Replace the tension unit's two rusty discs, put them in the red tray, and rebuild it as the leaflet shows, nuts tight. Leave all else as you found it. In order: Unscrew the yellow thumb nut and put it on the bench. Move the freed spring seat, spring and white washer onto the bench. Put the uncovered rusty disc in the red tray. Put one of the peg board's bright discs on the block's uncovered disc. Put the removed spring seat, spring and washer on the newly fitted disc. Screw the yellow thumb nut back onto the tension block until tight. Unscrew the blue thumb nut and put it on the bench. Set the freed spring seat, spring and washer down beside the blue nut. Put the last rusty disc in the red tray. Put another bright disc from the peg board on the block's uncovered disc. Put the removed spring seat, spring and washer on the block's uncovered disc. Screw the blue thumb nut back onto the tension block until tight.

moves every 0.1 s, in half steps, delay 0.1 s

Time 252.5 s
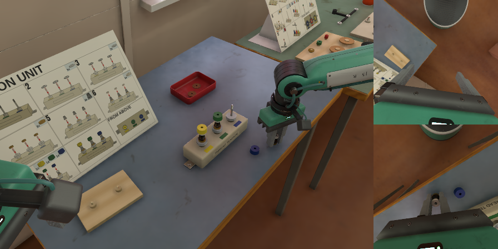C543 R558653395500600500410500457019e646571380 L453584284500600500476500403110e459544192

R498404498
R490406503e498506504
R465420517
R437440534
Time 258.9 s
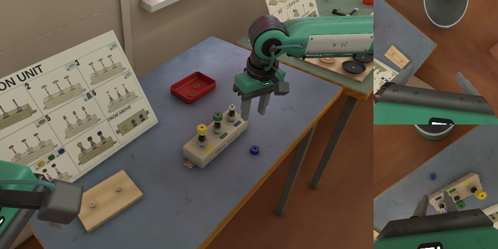C543 R541630391499600501410500457041e635572389 L453584284500600500476500403110e459544192

R516574473
R507576488
R504564496
R502544498e491506507
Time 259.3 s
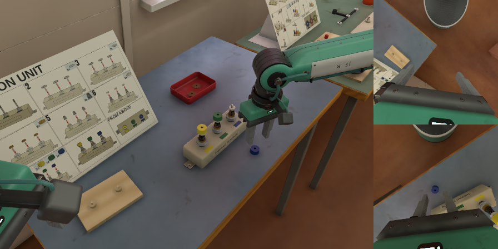C543 R543644388499600500410500457041e635571389 L453584284500600500476500403110e459544192

R502522498
R502506498
R502500498
hold
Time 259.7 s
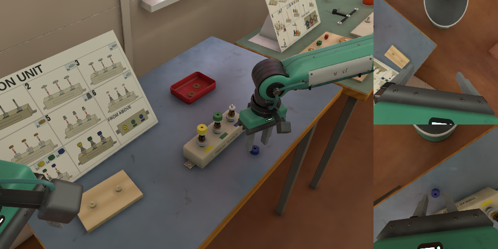C543 R543649388499600500410499457041e634571389 L453584284500600500476500403110e459544192

hold
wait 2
R502510498
R502522500
R502526502
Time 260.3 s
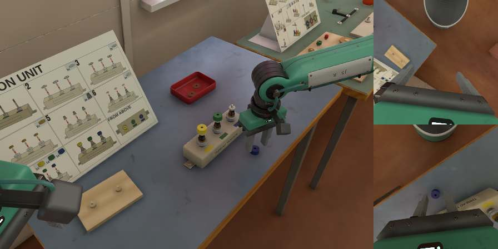C543 R543652388499600500410499457041e634571390 L453584284500600500476500403110e459544192

R502524500
R502520498
R502514498
R500506498
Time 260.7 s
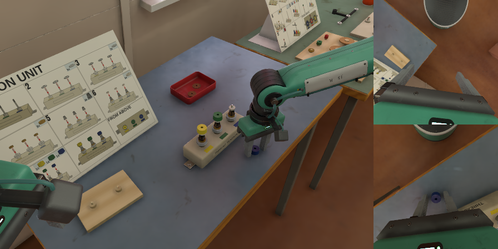C543 R544656389499600500410499457041e633571390 L453584284500600500476500403110e459544192

hold
hold
R500498498500500500478
hold
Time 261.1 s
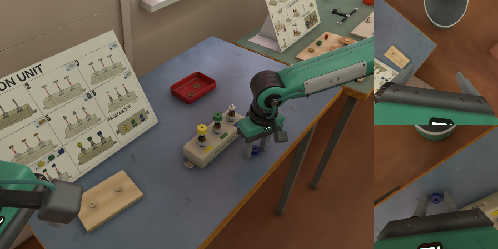C543 R544657389499600500410500457040e632571391 L453584284500600500476500403110e459544192

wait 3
R502498498500500500492
hold
hold
R502482498
R500464498
